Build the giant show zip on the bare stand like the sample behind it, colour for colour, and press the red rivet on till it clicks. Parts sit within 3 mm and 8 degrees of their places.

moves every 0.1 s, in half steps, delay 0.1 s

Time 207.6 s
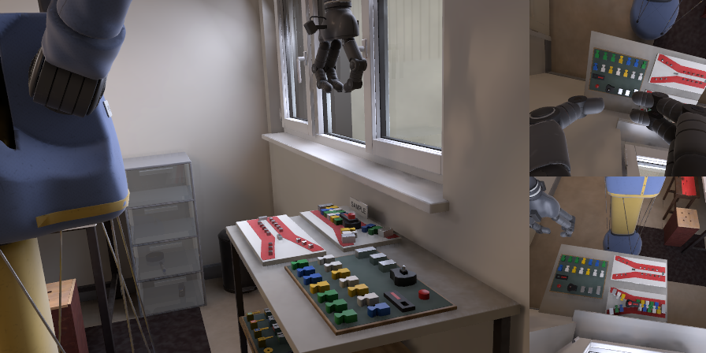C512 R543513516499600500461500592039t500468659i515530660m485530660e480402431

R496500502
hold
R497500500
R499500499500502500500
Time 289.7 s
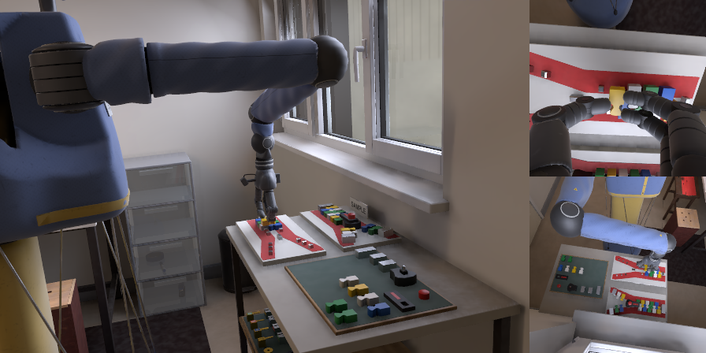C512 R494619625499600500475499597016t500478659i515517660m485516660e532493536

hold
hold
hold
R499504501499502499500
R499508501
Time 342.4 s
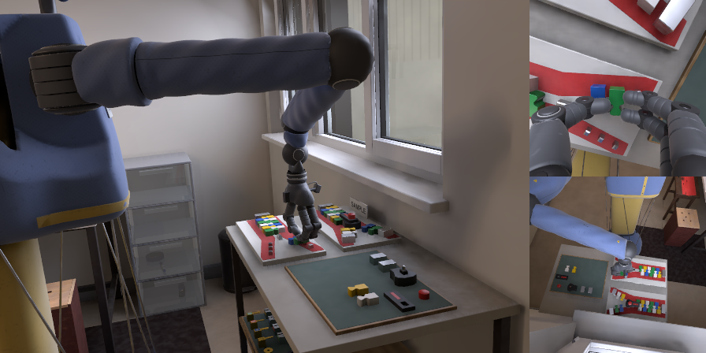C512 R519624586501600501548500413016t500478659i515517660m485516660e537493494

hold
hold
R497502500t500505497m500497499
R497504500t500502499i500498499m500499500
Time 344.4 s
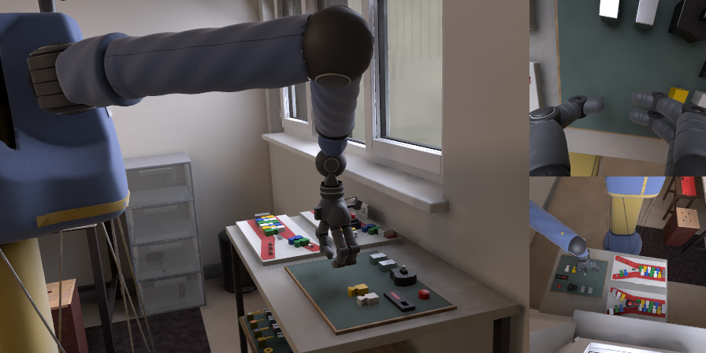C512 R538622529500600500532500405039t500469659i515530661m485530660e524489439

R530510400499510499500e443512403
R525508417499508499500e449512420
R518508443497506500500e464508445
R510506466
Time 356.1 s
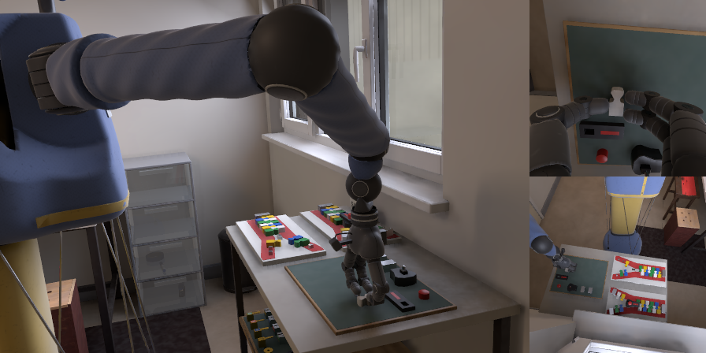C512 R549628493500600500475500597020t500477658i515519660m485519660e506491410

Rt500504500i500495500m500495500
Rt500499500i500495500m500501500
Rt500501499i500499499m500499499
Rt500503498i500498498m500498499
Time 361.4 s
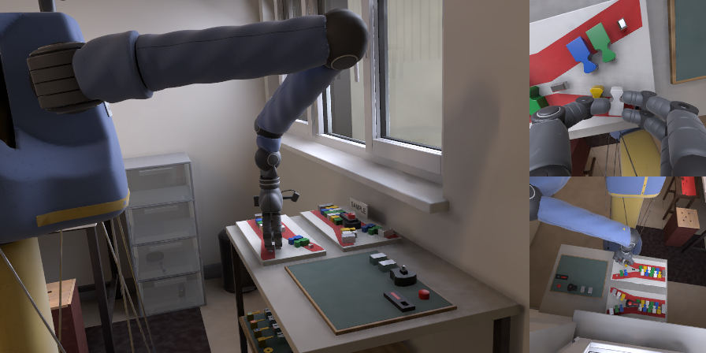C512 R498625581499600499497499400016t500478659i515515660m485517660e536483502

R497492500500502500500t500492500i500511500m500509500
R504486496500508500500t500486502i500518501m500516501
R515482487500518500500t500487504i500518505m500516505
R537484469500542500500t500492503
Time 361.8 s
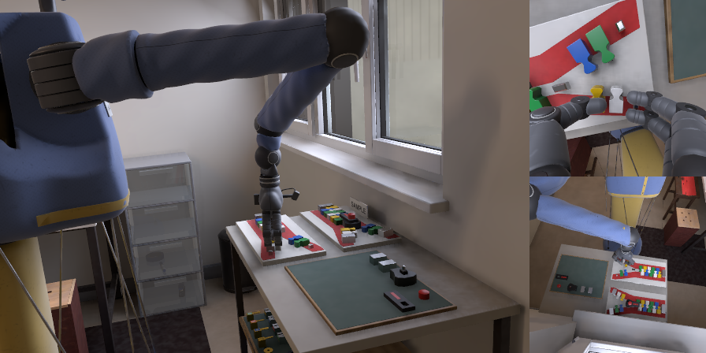C512 R498624581499600499494499400034t500469659i515526661m485526661e536482501

R559486451500566500500
R570488442500576500500e490498373
R573490439500578500500m500501500e484498379
R574490441499580499500
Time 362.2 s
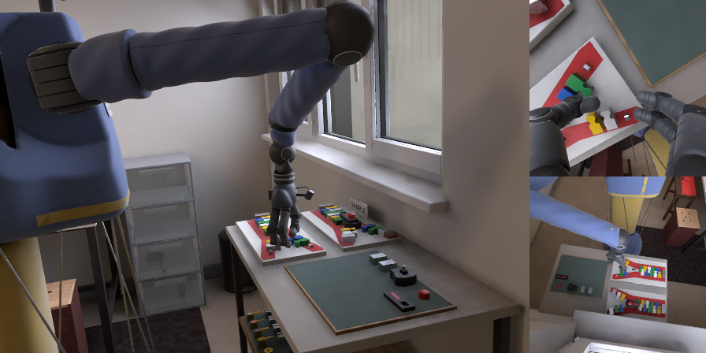C512 R510620571499600500452500412053t500461662i515537665m485537665e536481484

R574490441499580499500t500499501
R576490439499580499500
R576494439499580499500e475512398
R576494439499580499500e474510408
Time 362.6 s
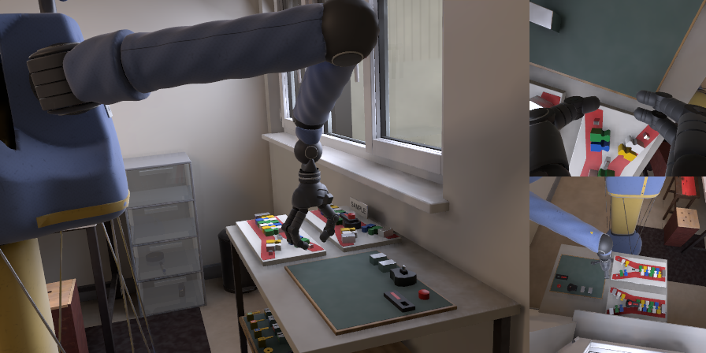C512 R527618557499600500410499456054t500461663i515538665m485538665e532481465

R574494441499580499500e473512409
R574496441499582499500e473516415
R576498439499582499500e473516423
R576498439499580499500e475516433
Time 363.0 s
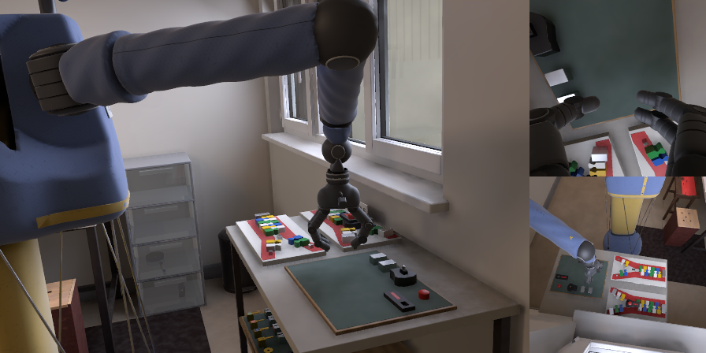C512 R545617544499600500401499517055t500461664i515538665m485538665e528483451

R576500439500580500500e475518436
R577500440500582500500
R574504441499580499500
R564506445499570499500
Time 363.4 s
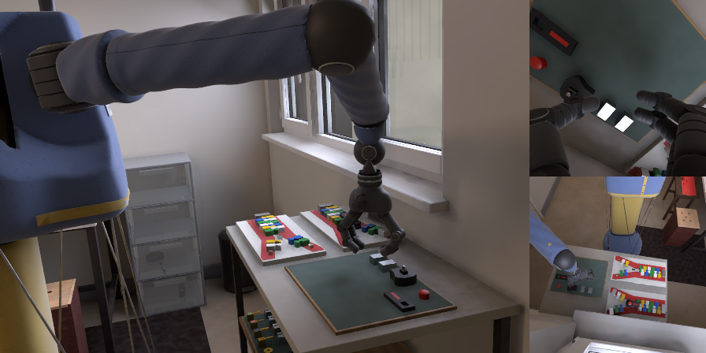C512 R562617530499600500430499572055t500461664i515538665m485538665e525485442

R555504455499560499500
R538504467499544499500
R522502482500526497500e489510482
R508500494500512497500
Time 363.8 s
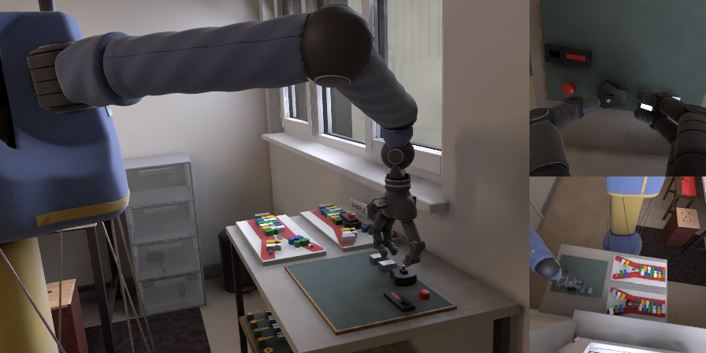C512 R575618519499600500470499595055t500461664i515538665m485538665e523489437

hold
hold
hold
hold
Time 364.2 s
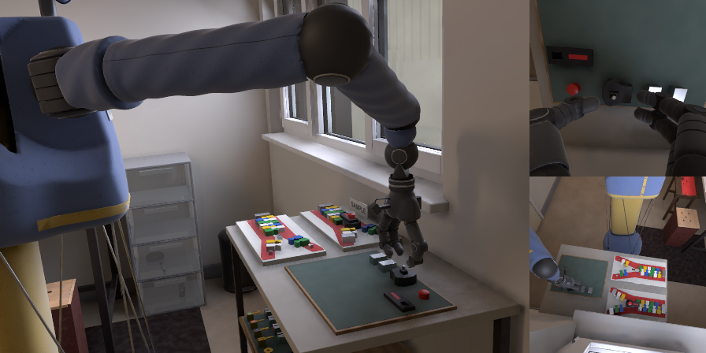C512 R576618518500600500475500597055t500461664i515538665m485538665e522488437

hold
R496520502e498510496
R496538502500502500500
R499540501500502500500
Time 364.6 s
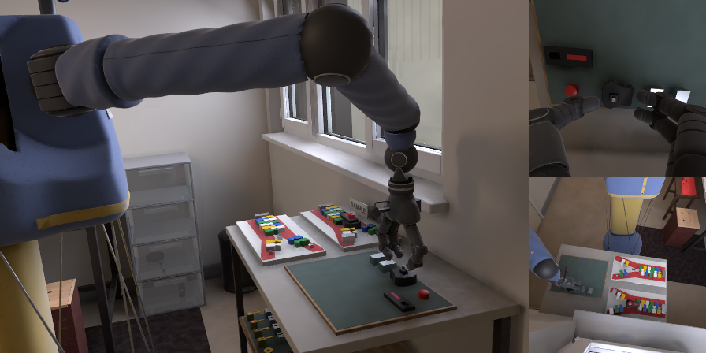C512 R576621518499600500475500597055t500461664i515538665m485538665e523488437

R497530500
R499514501
hold
R496500502
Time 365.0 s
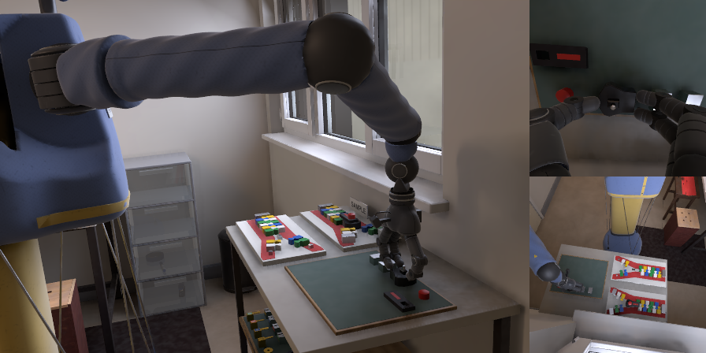C512 R576626518499600500475500597055t500461664i515538665m485538665e524491439

hold
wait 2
Rt500505495i500495495m500495495
hold
Rt500503497m500496496
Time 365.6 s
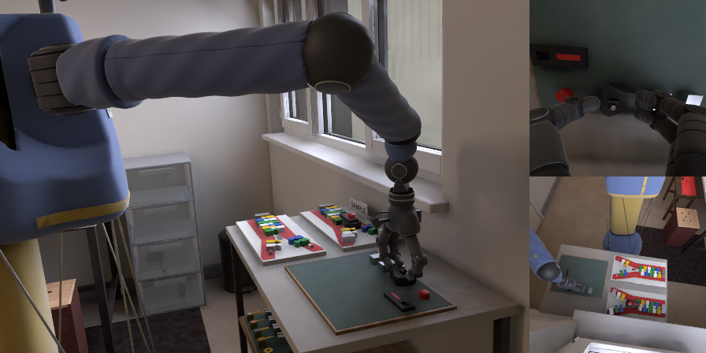C512 R576626518499600500475500597052t500462663i515537664m485536664e524491439

Rt500498503i500501500m500501500
Rt500501503i500499501m500499501
Rt500506501i500497500m500497500
Rt500503501i500498500m500497500
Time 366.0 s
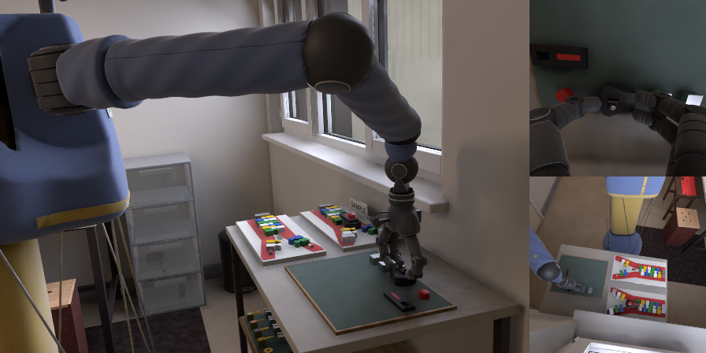C512 R576626518500600500475500597050t500463662i515535662m485535661e524491439

Rt500502500m500498499
hold
R499504501
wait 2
R493492505
R489478512
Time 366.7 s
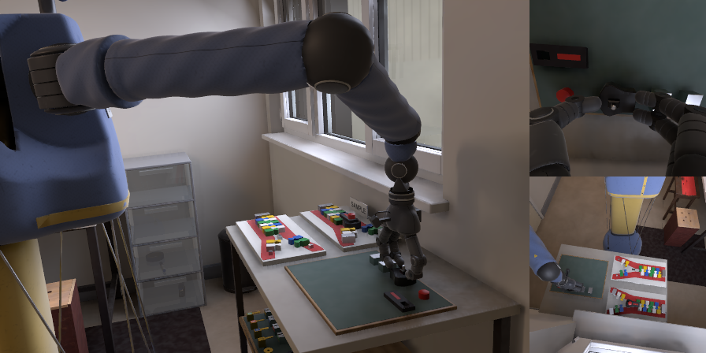C512 R576626518500600500475500597049t500463662i515535662m485535662e524491439

R477466528t500503498i500497498m500497498
R462458544t500504497i500497497m500496498
R444466566i500496497e505490510
R431480580t500506497
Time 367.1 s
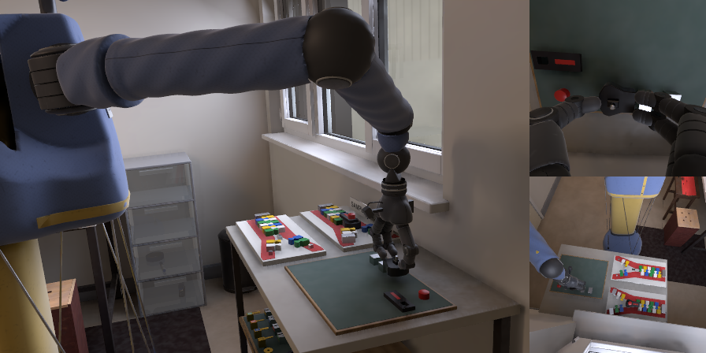C512 R572619523500600500475500597049t500463662i515534661m485534661e524489439

R424490591t500507497m500496498
R421494594i500495498m500495498e514510535
R420494595e516504542
R420494595t500508496i500494498m500494498
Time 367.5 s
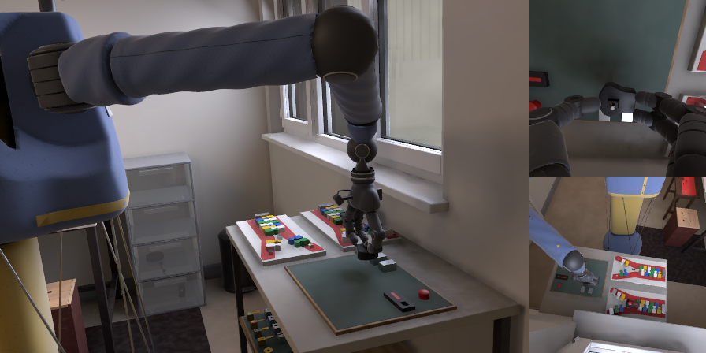C512 R556616542500600500476500597050t500462662i515535660m485535660e528488450

R420494595
R419500594e515512552
R420498595
R420500595
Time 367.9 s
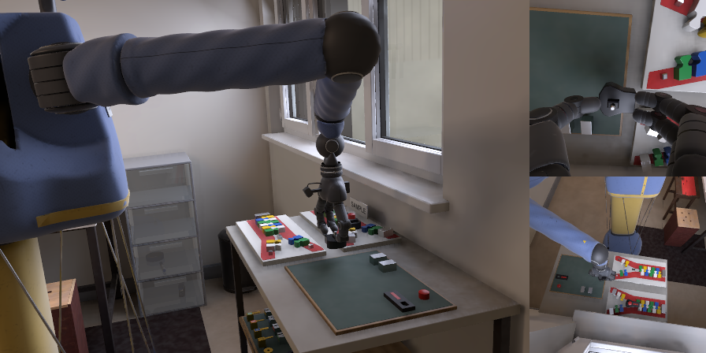C512 R539615563500600500476500597050t500462661i515535660m485535660e533488467

R420502595e511516562
R420504595e509514563
R421504594e505514568
R421506591
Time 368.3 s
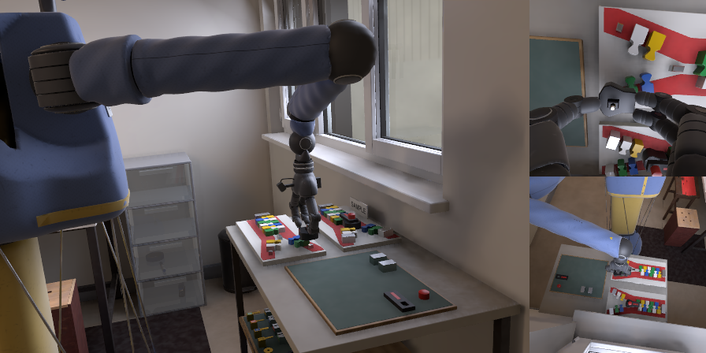C512 R521616584500600500476500597050t500462661i515535660m485535660e536490489

R429506582e500510562
R440506570e497482560
R457506550e498478531
R473504529e499496504
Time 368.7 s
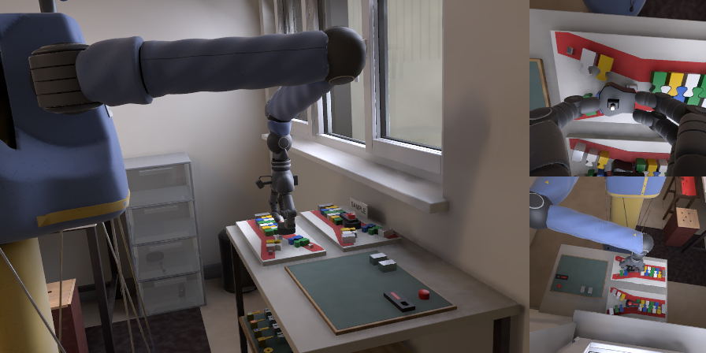C512 R506617601500600500476500597050t500462661i515535660m485535660e536490511

R489500515
hold
R499500501
hold
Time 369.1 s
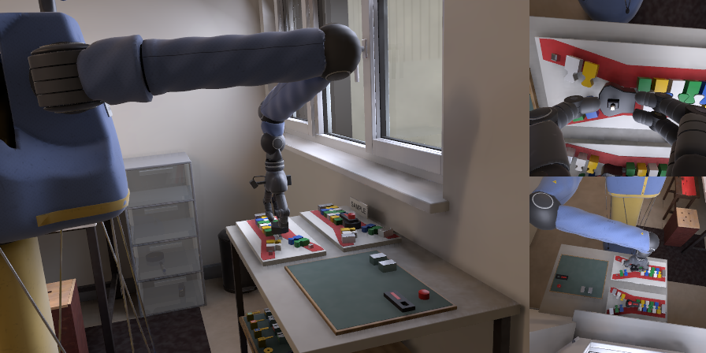C512 R503617605500600500475500597050t500462661i515535660m485535660e536489516

hold
R499504501
R499510501
R499512501499500499500
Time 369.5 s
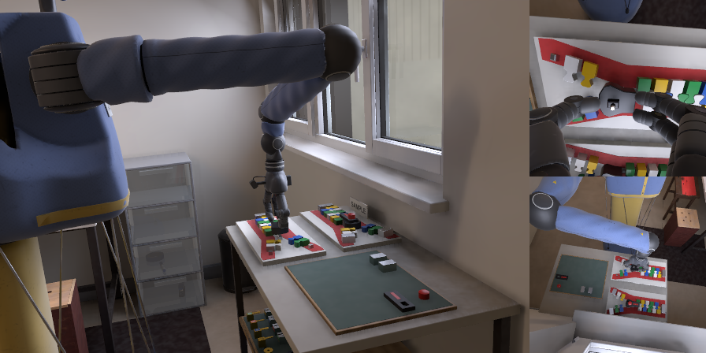C512 R503618606500600500475500597050t500462661i515535660m485535660e536489516

R497512500499502499500
R497512500
R499512501
R499510501
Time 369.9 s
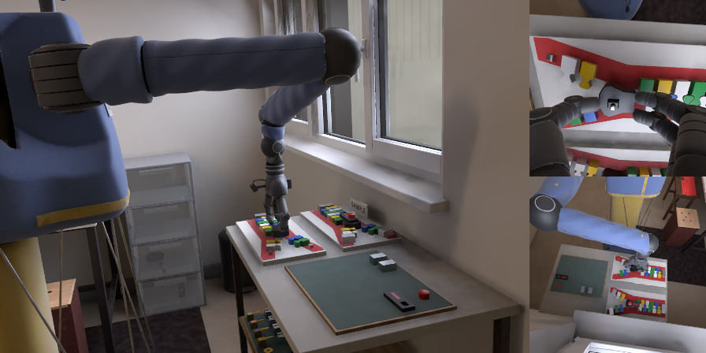C512 R503621605500600500476500597050t500462661i515535660m485535660e535491517

R496512502
R496512502
R497514503
R499508501
